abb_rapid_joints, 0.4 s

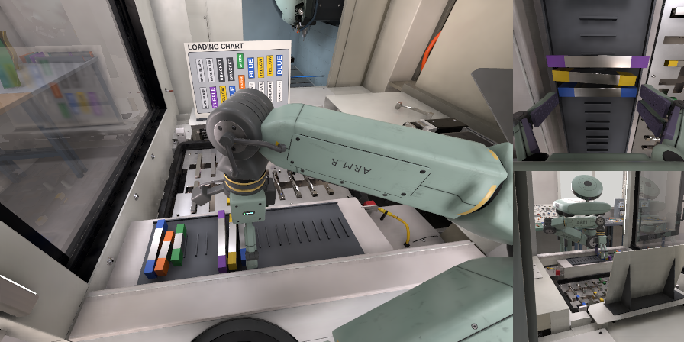R joints 86 111 -55 140 -50 94 -29, 470 -26 173, 0 0 -100, 100 0 0, 120. Torso joints 616. Base. Head -8 41. Camera 239 -11 542, 75 -10 -66, -14 -99 0
MoveAbsJ [86.3,110.8,-55.1,139.7,-50.3,94.3,-28.6], vmax, fine, tool0;
g_MoveTo 120.0;
Set_torso [616.5];
Set_base [0.0,0.0,0.0];
Set_head [-7.8,41.1];

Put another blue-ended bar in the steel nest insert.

MoveAbsJ [86.3,110.8,-55.2,139.7,-50.3,94.2,-28.6], vmax, fine, tool0;
g_MoveTo 80.0;
Set_base [0.0,-0.1,0.0];
